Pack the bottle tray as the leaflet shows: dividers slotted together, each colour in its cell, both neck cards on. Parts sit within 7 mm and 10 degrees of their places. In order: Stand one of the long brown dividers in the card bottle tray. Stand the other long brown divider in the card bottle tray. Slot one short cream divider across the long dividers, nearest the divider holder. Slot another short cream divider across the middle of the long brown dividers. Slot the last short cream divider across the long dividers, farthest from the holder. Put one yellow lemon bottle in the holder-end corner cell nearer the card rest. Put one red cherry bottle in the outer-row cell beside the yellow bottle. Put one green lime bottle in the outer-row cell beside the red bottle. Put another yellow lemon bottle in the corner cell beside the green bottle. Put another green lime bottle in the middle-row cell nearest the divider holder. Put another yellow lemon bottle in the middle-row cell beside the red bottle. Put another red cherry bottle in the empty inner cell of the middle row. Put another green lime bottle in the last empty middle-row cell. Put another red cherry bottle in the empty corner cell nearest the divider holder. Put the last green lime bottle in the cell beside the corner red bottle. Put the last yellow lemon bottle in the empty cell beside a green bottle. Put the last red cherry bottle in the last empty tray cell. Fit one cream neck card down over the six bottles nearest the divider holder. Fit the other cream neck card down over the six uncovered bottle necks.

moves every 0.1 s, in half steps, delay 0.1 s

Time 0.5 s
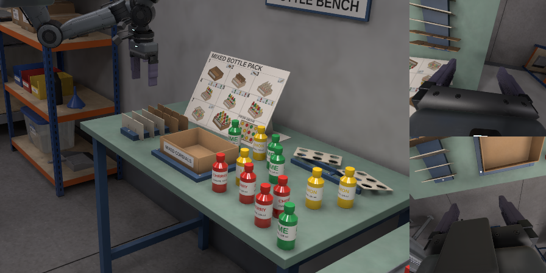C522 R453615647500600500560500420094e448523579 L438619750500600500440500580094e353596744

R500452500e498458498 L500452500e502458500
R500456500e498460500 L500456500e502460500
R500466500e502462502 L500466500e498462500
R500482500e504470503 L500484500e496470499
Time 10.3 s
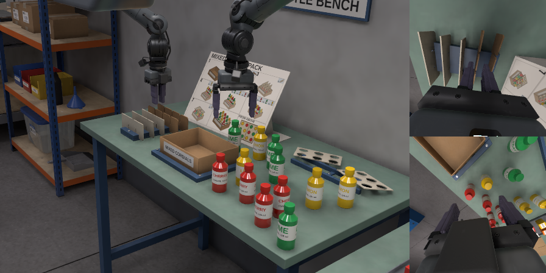C522 R524625592500600500599500513094e563518541 L459656715500600501580500560021e401540712

R476524558500464500500
R476524558500464500500e482512572
R477524557500464500500e478512569
R479524555502466500500e478512559
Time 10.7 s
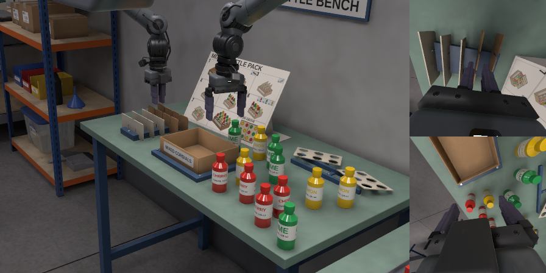C522 R518631606500600500590500543094e560522558 L459656715500600500580500560021e401540712

R481520545502474500500
R486512530500482500500
R493506517500490500500
R499504506500496500500
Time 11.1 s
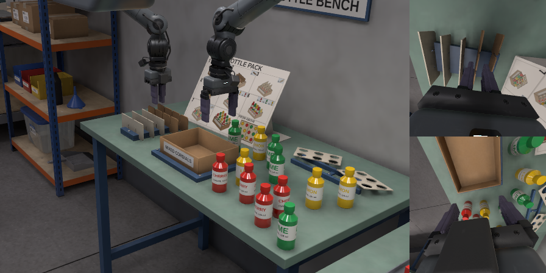C522 R514634615500600500581500558094e556524569 L459656715500600501580500560021e401540712

R500502500500498500500
R500500500
hold
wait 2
R500500500 L500524500
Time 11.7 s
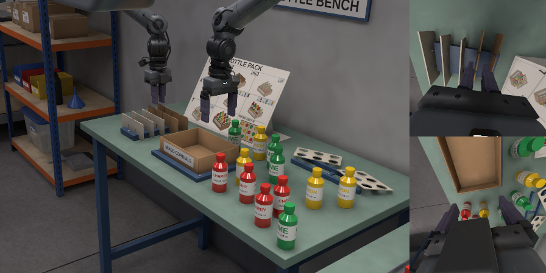C522 R514635615500600500580500560094e555525570 L459656715500600500580500560021e401540712

L500548500
L501556496
L500548498498500500479
L500528500
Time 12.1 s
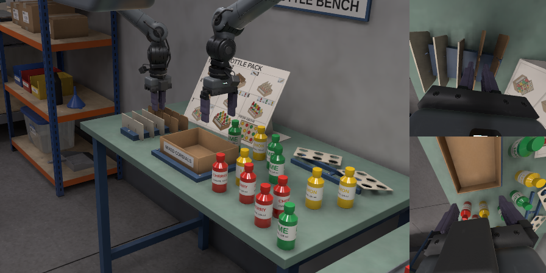C522 R514635615500600500580500560094e555525570 L459663715500600500580500560021e404545710

L500512502
hold
hold
hold
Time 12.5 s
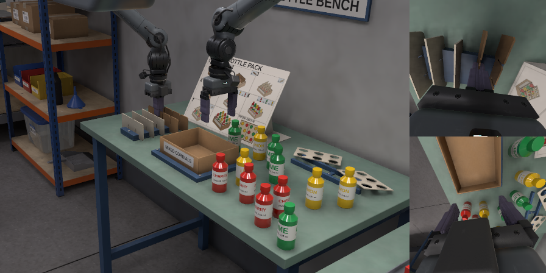C522 R514635616500600500580500560094e555525570 L459668715500600499580500560002e406547709

hold
hold
R500518500507500505460 L500474500
R500536502516500511460 L500444500e480464517
R500552500523500517460 L500420500500500500500e473452521
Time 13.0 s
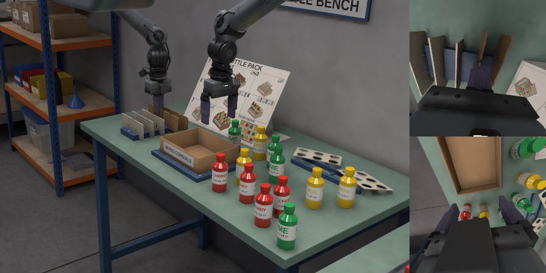C522 R514638616497600504580500560094e556526568 L459664715500600500580500560002e405546709

R500560502526500522500 L501410494
R498560502526500522460 L508422471
R497556504525500517460 L515444446500504502500
R497548504516500509470e493532474 L524472421500506500500
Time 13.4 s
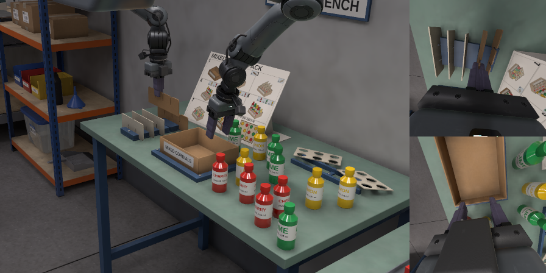C522 R514651616483596522580501560047e558535553 L461646711500600500580500560002e399537713

R495542505507500505500e489526502 L527496405500506500500
R494540511e485528513 L528506401500508500500
R492540511e483530515 L528508401500508500500
R491538513e482526517 L528506401500508500500
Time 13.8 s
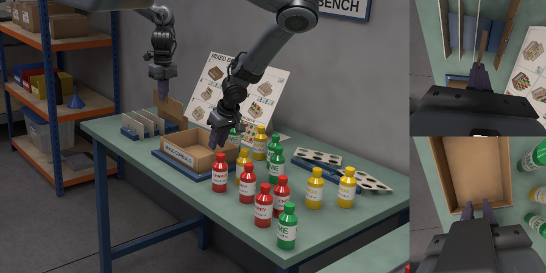C522 R513660618479594527580501560024e555542552 L466645690500600500584499555002e404539712

R492534511e485522515 L528506401498508500500
R495520505e490514508 L528506401498506500500
R498508502e497504504 L528506401500506502500
L528506401500508500500
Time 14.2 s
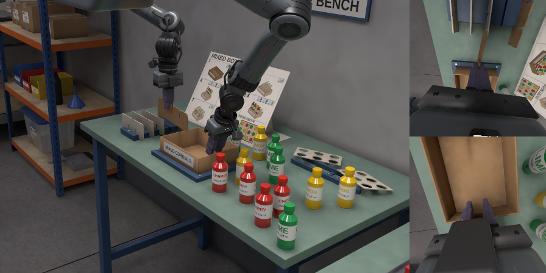C522 R511666620479594527580501560024e552547555 L472646671501600500586500551002e415546708

L529506404500508500500
L533506407
L539506414500504500500e572526453
L538506434e561516461
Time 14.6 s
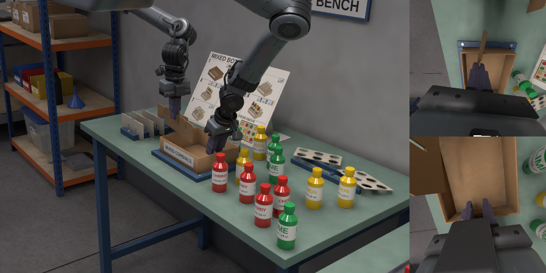C522 R511666620479594527580500560024e552547555 L479648647500600500589500546002e430555700

L531504457
L516502479
L505502493
hold
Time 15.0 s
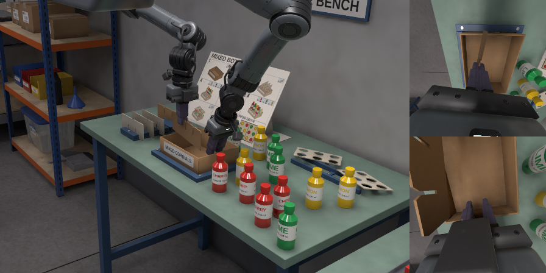C522 R511666620479594527580500560024e552547555 L485649639500600500589500545002e440557693

L500500500e507490504
Le513484505
hold
hold
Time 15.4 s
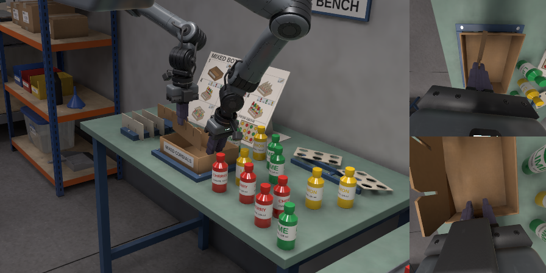C522 R511666620479594527580500560024e552547555 L485649639500600500589500546002e442556693

hold
hold
L506506489
L513514478
L510526482e516508483
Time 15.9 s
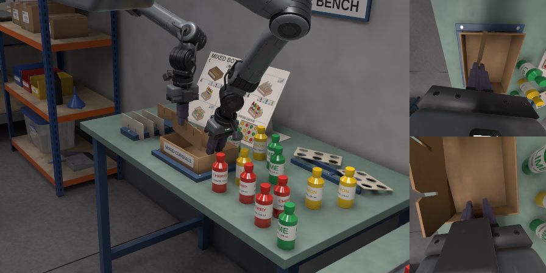C522 R511666620479594527580500560024e552547555 L485649638500600500589500546002e442556693

L505534495500498500500
L502536502500492502500
L500534502498486502500
L502532502498482502500
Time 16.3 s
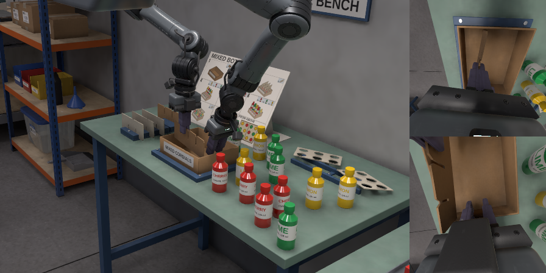C522 R511666620479594527580500560024e552547555 L487656636499600500588501548002e444559689

L503530505497480504500
L504524503497486504500
L504520503497492504500
L505518503497496504500
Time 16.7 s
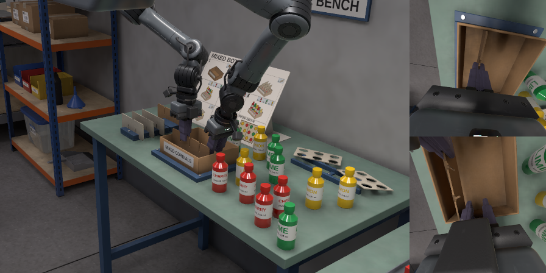C522 R511666620479594527580500560024e552547555 L487663636497600498581504559002e443562687

L507518504497498504500
L505518505497500504500
L503518505497500504500
L504510503
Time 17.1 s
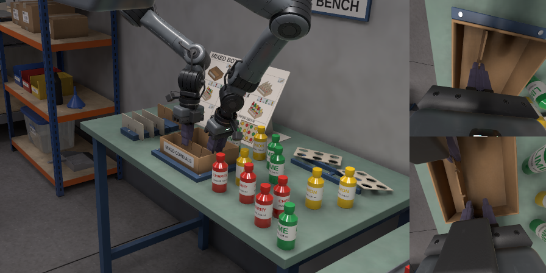C522 R511666620479594527580500560024e552547555 L489667637494600495579507560002e444563685

L502502500500500502512
L500500500
hold
hold
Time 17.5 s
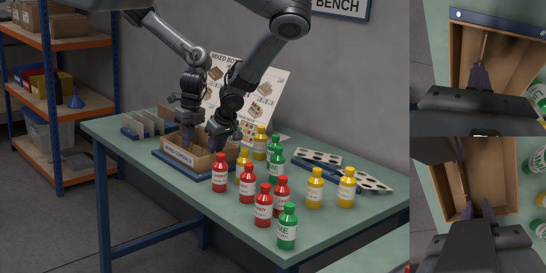C522 R511666620479594527580500560024e552547555 L489668637493600495579509560003e445563684

hold
hold
L502472502
L502446509
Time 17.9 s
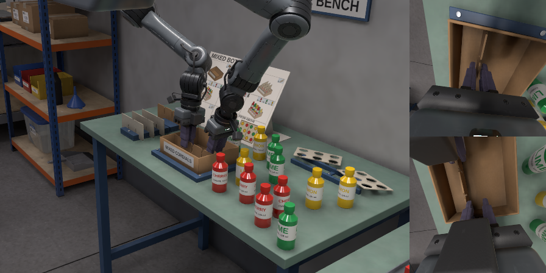C522 R511666620479594527580500560024e552547555 L489668637492600495579509560014e445563684

L497442536500500498500
L489454567500500498507
L478474589e459464555
L476492599502500498500e451466551
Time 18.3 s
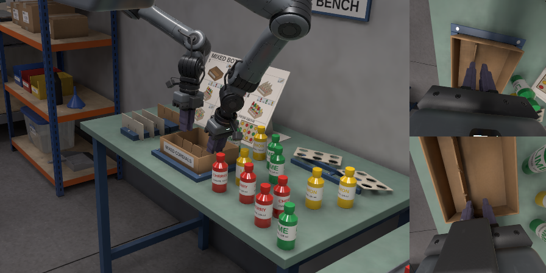C522 R511666620479594527580500560024e552547555 L487656648494600495580508560014e441558692

L474500603503500496500e446470546
L472500602
L471500604500500498500
L473500605503500496500
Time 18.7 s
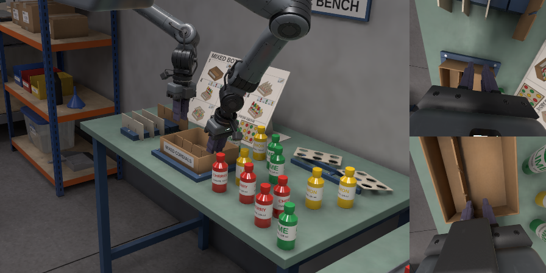C522 R511666620479594527580500560024e552547555 L481656671496600496580506560021e429551703

L473500605
L474500601502500498500
L474500603503500496500
L472498602
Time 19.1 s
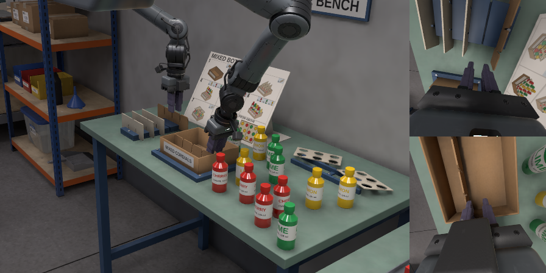C522 R511666620479594527580500560024e552547555 L476656694497600498580503560021e419545708

L474498603502500498500e475478513
L477500597503500496500e481478513
L481500578
L485500554
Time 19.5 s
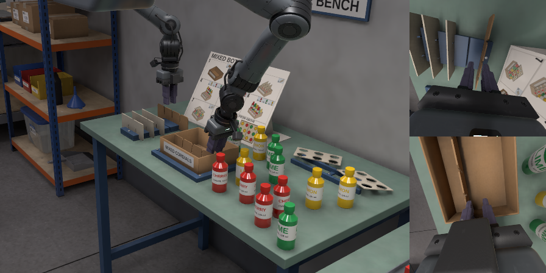C522 R511666620479594527580500560024e552547555 L470656714499600499580501560021e413541712

L493500527
L498500510
L500500502
hold
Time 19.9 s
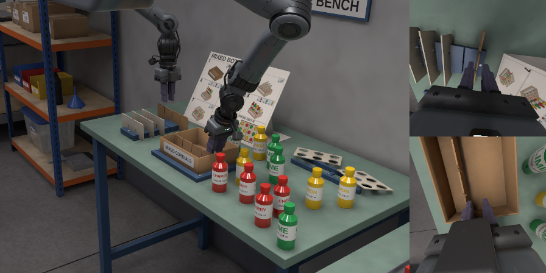C522 R511666620479594527580500560024e552547555 L468656722500600499580501560021e412540712

hold
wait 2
L500526500
L502550500
L502556498500500498500
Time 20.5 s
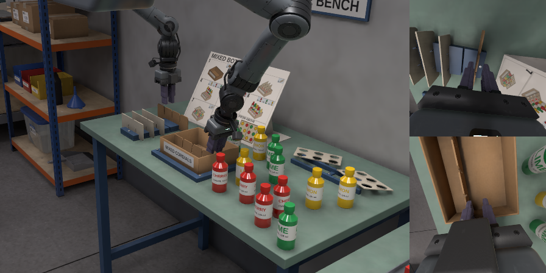C522 R511666620479594527580500560024e552547555 L468660722500600499580501560021e413541711

L500548500502500498479
L498528502
L500510500500500500500
hold
